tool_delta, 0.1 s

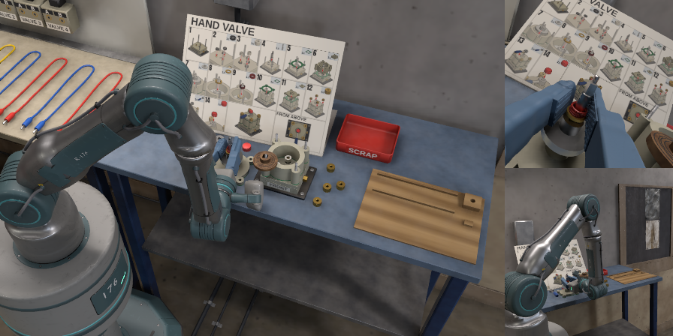R -51 973 952, 19 -1 98, 96 -18 -19, 18. Base. Camera 1055, -1 75 67, 100 1 0

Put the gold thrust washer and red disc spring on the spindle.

R500500500500500500520 B500500500
